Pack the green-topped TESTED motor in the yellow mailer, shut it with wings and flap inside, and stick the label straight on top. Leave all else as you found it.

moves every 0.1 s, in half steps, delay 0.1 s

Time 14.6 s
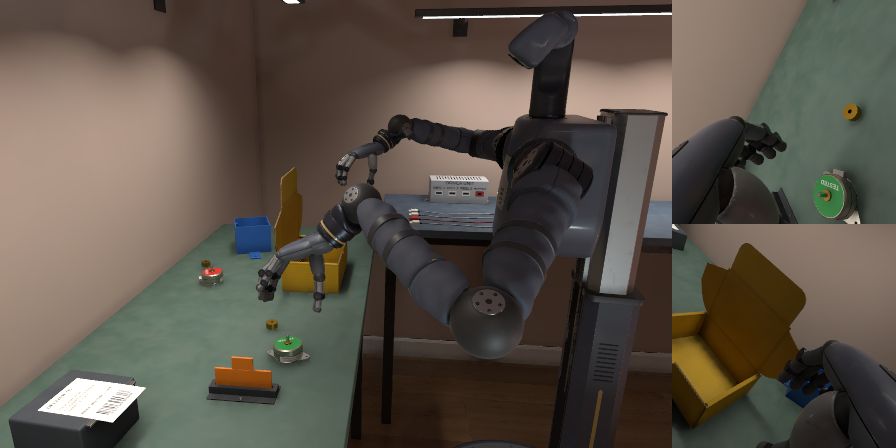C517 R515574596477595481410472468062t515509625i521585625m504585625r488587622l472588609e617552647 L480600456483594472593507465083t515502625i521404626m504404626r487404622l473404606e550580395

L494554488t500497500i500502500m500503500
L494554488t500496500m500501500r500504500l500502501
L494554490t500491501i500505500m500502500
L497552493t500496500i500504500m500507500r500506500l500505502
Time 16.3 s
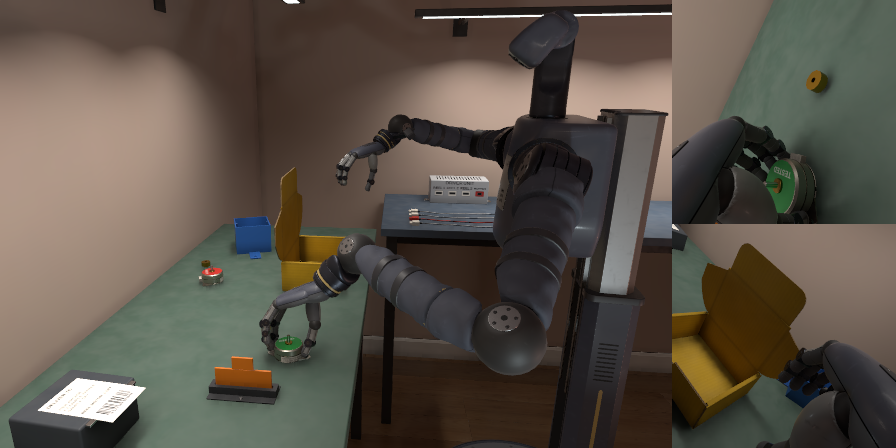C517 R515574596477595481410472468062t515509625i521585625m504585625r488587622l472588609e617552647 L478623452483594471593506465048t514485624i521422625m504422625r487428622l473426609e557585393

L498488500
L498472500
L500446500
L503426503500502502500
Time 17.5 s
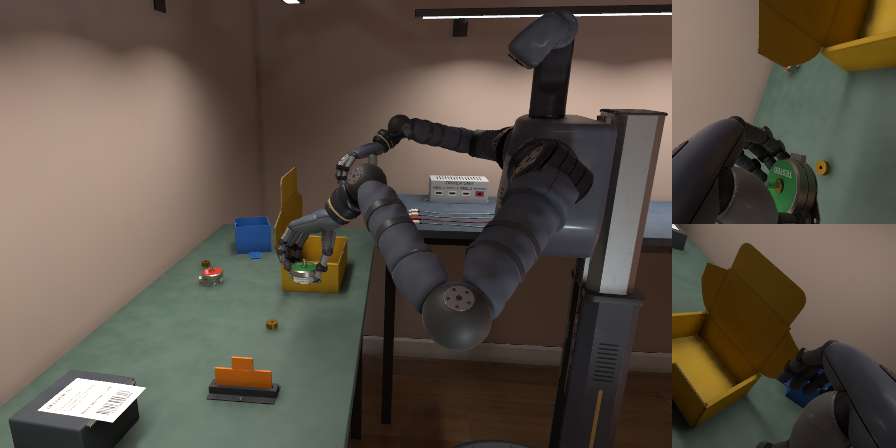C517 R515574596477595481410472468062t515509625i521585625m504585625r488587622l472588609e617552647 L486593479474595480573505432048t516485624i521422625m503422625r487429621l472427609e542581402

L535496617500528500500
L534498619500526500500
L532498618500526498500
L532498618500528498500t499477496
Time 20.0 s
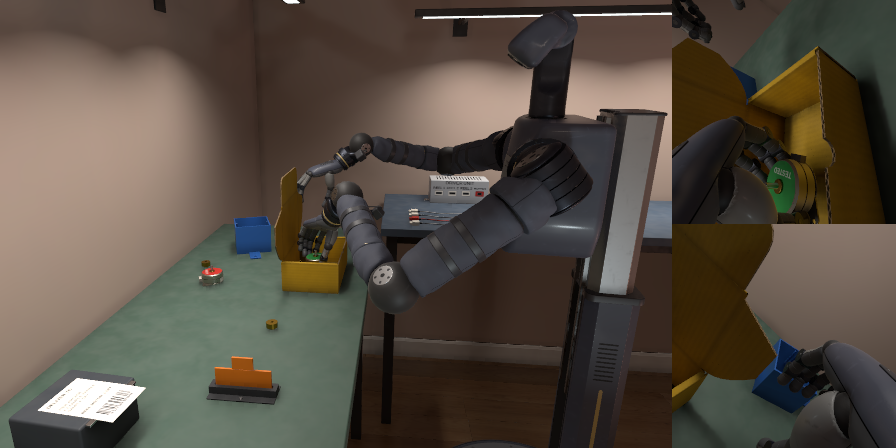C517 R482589602475597492405474484056t515511624i521582625m504583625r488583622l472585609e590566640 L488615547473596495534505406048t515485624i521422625m504422626r487429621l472427609e527594453

R485518466 L500526498
R500512471498502500500e493502496 L500520498
R517506479496502499500 L500518500e501502496
R531502489496500501500
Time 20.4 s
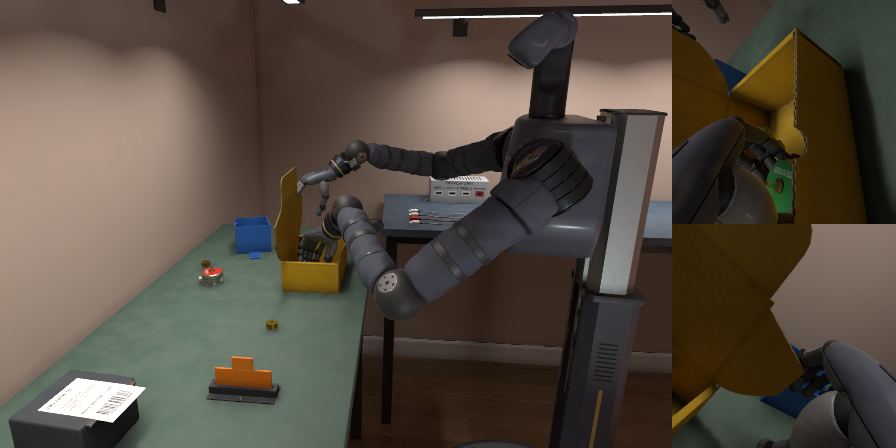C517 R479593595475597495404474487056t515511624i521582625m504583625r488583622l472585609e586568637 L488622547472596495534505406048t515485624i521422625m504422626r487429621l472427609e529597452

R537504492497500503500 L500514498
R537504490498502508500
R539504482498504508500
R536504476499502506500
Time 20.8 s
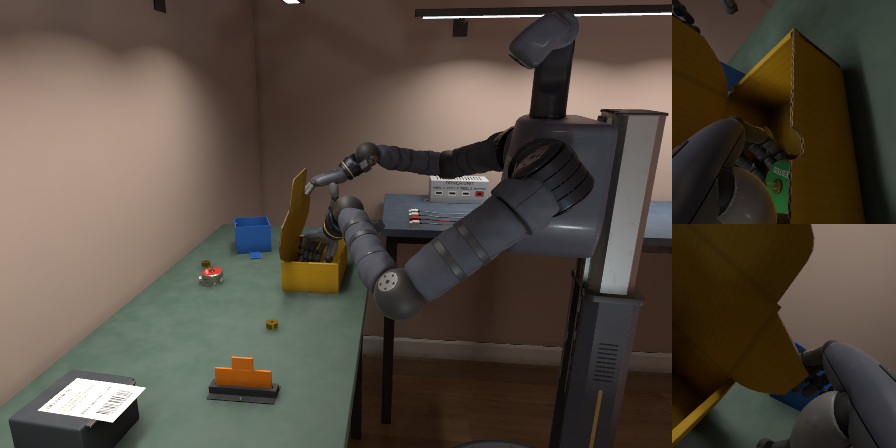C517 R487594593472596493405471488056t515511624i521583625m504583625r488583622l472585609e592568639 L488622547472596495534505406048t513485624i520423625m504422626r487429621l472427609e529596452

R532504468499500506500
R525510463501500506500
R520516459500500508500i501498500 Lt503477495m501510497
R511514460499498506500
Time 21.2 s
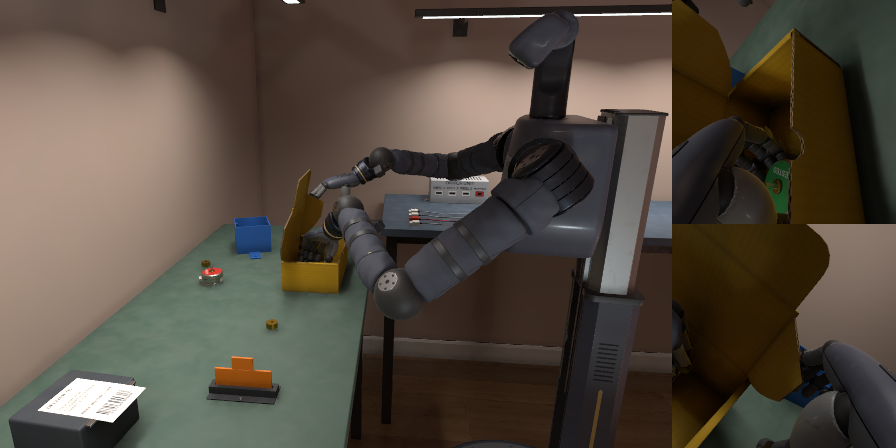C517 R494595587467594493406466490057t515511624i520583625m504583625r488583622l472585609e597570640 L488622547472596495534505406048t513485624i520423625m504422626r487429621l472427609e529596452

R504514464499498504500
R495526478 Lt504477496
R490542491
R487550501500496500500i501499500
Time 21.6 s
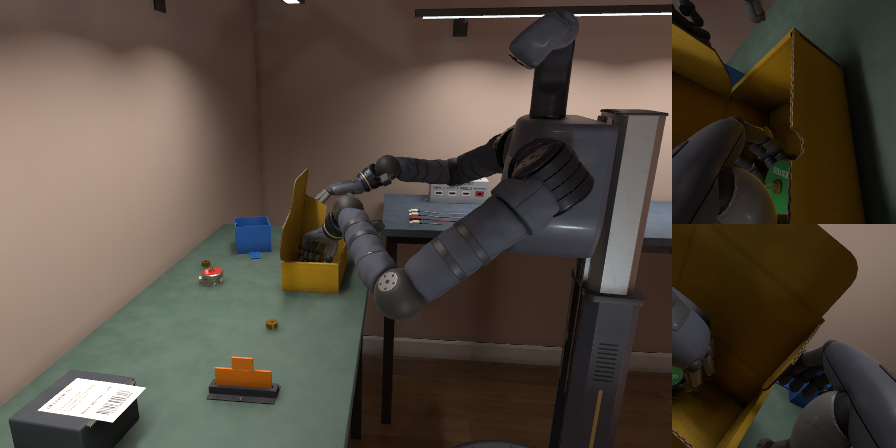C517 R495598580463593492408462490056t515511624i521582625m504583625r488583622l472585609e596574639 L488622547472596495534505406048t513485624i520423625m504422625r487429621l472427609e529596452

R489548504
R491540502i501500500
R496534501i501500500
R498530500
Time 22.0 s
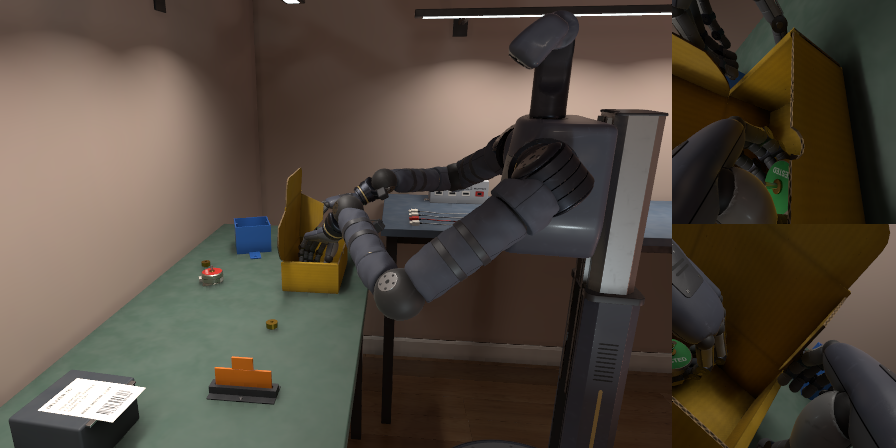C517 R493608581463593491408462489056t515511624i521581625m504583625r488583622l472585609e597578637 L488622547472596495534505406048t513485624i520423625m504422625r487429621l472427609e529596452

R498528500i501500500 Lt505477496m500509498
R498528501
hold
hold
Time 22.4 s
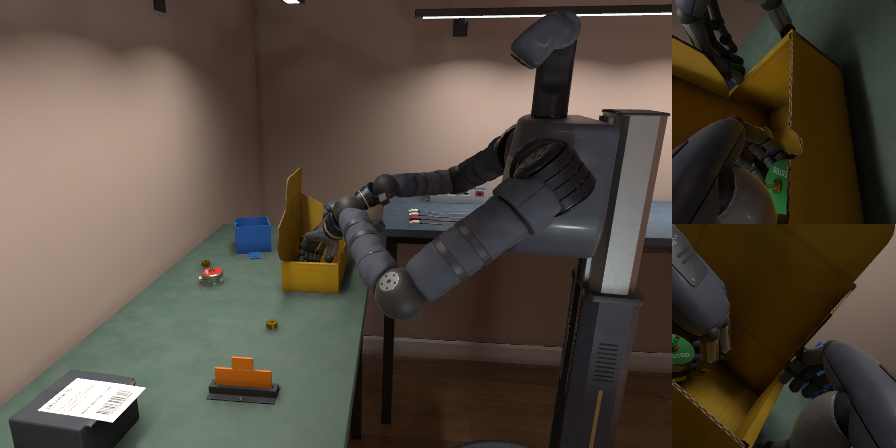C517 R494610581460591490409460489057t515511624i521584625m504583625r488583622l472585609e598580637 L488622547472596495534505406048t513485624i520423625m504422625r487429621l472427609e529596452

R496526501504502493500t500498500i500499501m500501500r500501500l500502500 L498508500t505483498i500509499m500507498
R498526500502504492500 L498504500t502494500i500503500m500503500r500501500
R498526500502508490500 L498502500t500501500i500499500m500499500r500499500l500499500
R496524499502510490500m500501500r500501500l500501500 L496500499t499502500i500498500m500498500r500497500l500497500
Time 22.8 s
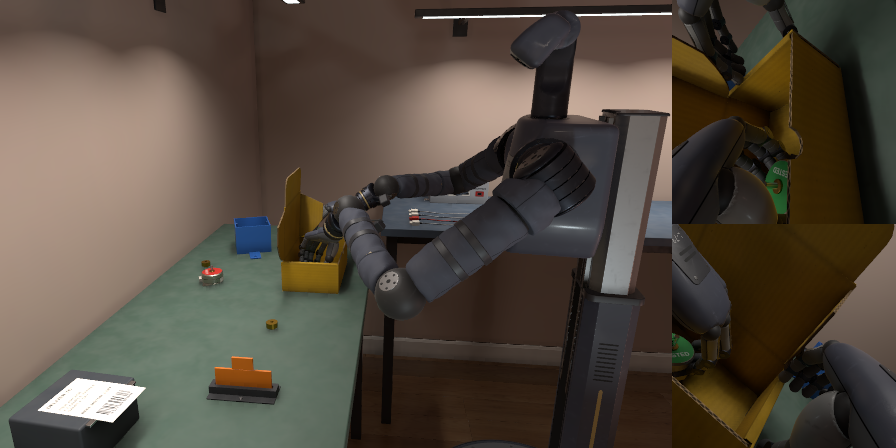C517 R494610580460591491409459490059t515510624i521586625m504583625r488584622l472586609e599581636 L488622547472596495534505406048t514486624i521422625m503422625r487429621l472427609e529596452

R496524499502510492500m500501500 Lt499503500i500497500m500497500r500496500l500496500
R497524497502510492500 L496494499500498498500t499504500i500496500m500496500r500495500l500495500
R499522498502510490500i500494501 L501470496503494495500t500508500i500491500m500492500r500486500l501487500
R499520498502510490500t500499500i500493501m500501500r500501500 L504442493506492493500t501506500i500493500r500487500
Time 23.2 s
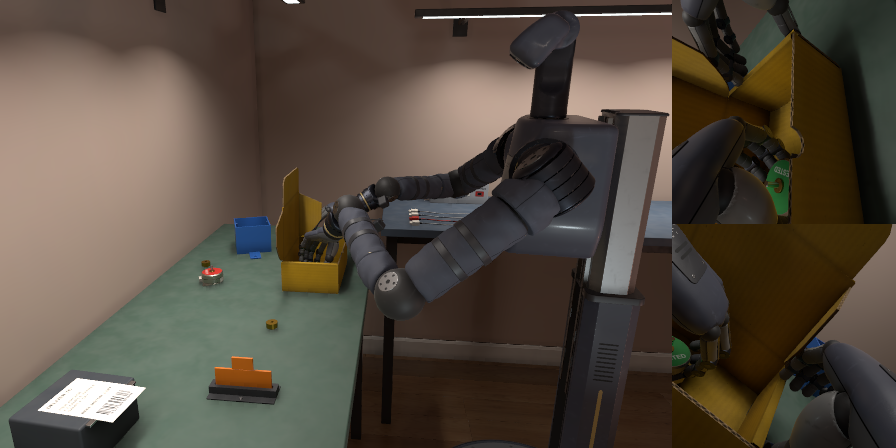C517 R494610580459591494409459496062t515509624i521589625m504584625r488585622l472587609e598583635 L488621547473596495535505406055t513489624i521419625m503419626r487425621l472423609e529596452

R499520498502510492500i500491501e487506493 L505428489508490492500i500496500
R498522500502510492500 L505428489509490490500t501501500
Ri500489501 L504430484509490488500t501500500l499498500
Rt501503500i500497500m500499500 L502432476509488486500t501498500i500501500m501500500r501501500l499500500
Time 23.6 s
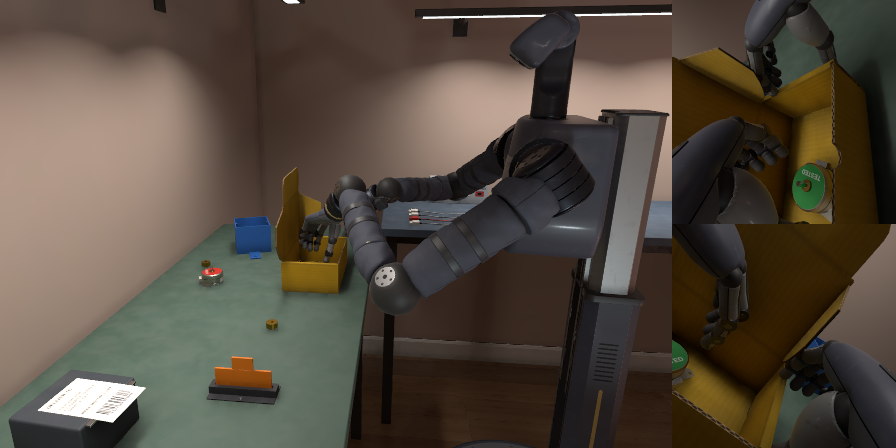C517 R494610579459591497409459502064t514509624i521589625m504585625r488585622l472587609e597585634 L490607545478598499542508409067t514495624i521412625m503412626r487413621l473412609e526593452

R498522501t501508500i499496500m500498500 L495438460512484484500t501493500i500503500m501502499
Rt501512500i499494500m500497500 L487444442516480483500t500497500m500503500r500502500l500502500
Rt501508500m500498500 L482450428519478482500t500494500i500504500r500502500
Rt501502500 L479452421519478480500t500499500m500503500r500503500l500502500
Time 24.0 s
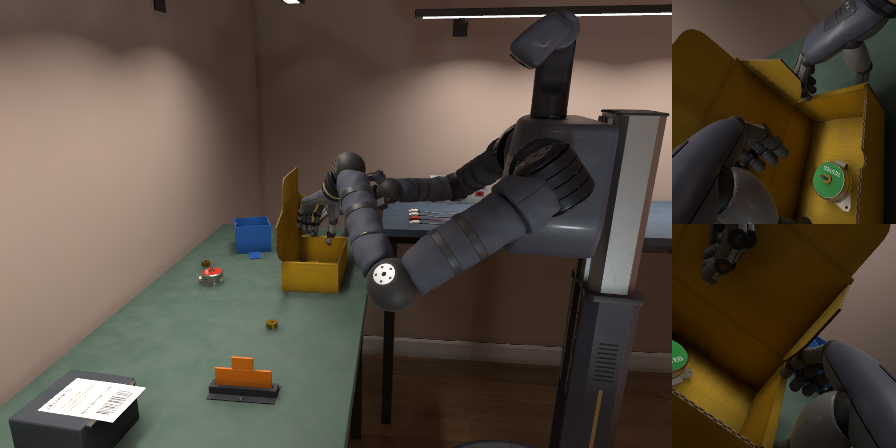C517 R494610579459591497409459502058t514514624i521591625m504583625r488585622l472587609e596585633 L491593536489599506553511416061t515490624i521415625m504414625r488414621l472412609e525590447

R498522501500502492500t502498500m500501500 L479452421520478478500t500496500m500501500l500502500
Rt502497500 L479454423520478478500t500490500i500505500m500503500r500503500l500503500
Rt502496500m500502500 L471458430519478480500t500498500i500502500m500501500
Rt502494500i500494500m500502500l500501500 L459464437519478482500t500492500i500506500m500504500
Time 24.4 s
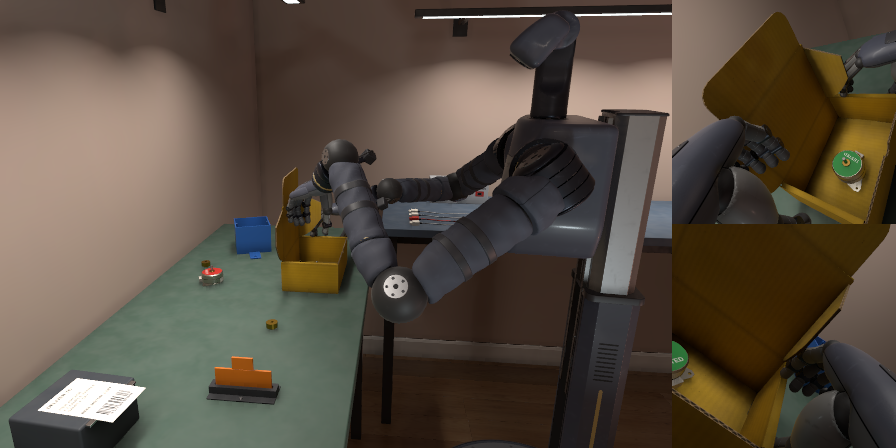C517 R494611579459591497409459502056t513516624i521591625m504583625r488585622l472587609e597585633 L488582520502598521568514428054t515486624i521418625m504416625r488417621l473415609e527589436

Rt502493500i500495500m500502500r500501500 L439476455516482483500t500505500i500499500m500501500
Rt502494500 L420488475513486487500m500501500
Rt502495500i500493501 L406498490513488489500
Rt502496500i500492501m500501500 L398502497513488489500
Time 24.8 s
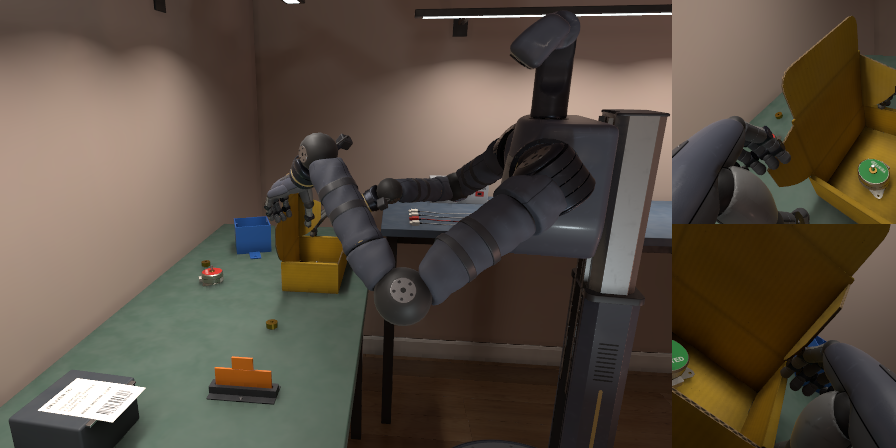C517 R494611579459591497409459502063t514510624i521591624m504585625r488586622l472589609e597585633 L476576510510594533578513439051t515485624i521420625m504419625r487418621l473416609e526587432

Rt502496500i500491501 L399508501512488491500
Ri499490501 L408514505512490493500
Ri499489501 L437530516510492494500
R500522502t502499500i499488501 L467546527509492496500
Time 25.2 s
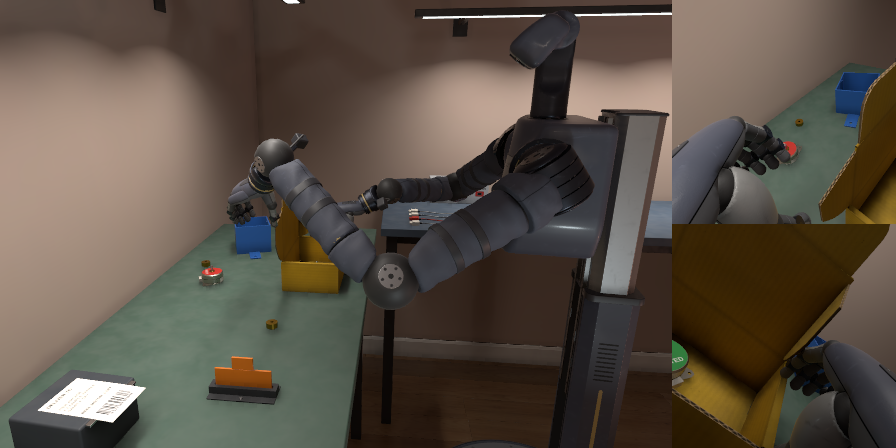C517 R494611579459591497409459502067t514506624i521591625m504586625r488586622l472588609e597585633 L456576510514589543584512447054t515487624i521419625m504419625r487418621l473416609e522583438

L488560534507494496500
Rt503500500i499487501 L496562534505494495500
Rt503500501i499486501 L500560535505494495500
Ri499485501 L505556532507496497500
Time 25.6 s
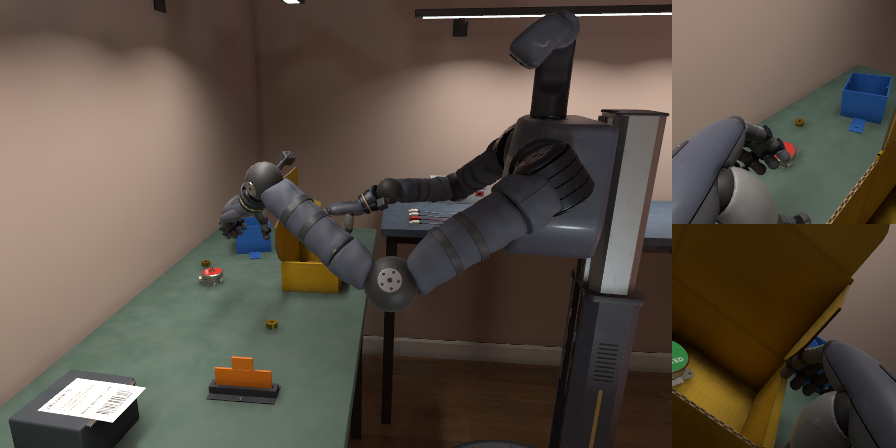C517 R494611579459591497409459502067t514506624i521591625m504586625r488586622l472588609e597585633 L453587517516586549587512452054t515487624i521419625m504419625r487418621l473416609e524588443

Ri500484501 L525536518504498499500
Rt502505500i500493501r500501500l501501500 L546516506
Rt501513499i500492500m500497500 L553504500
Rt502523498i499488500m500495500 L553504500
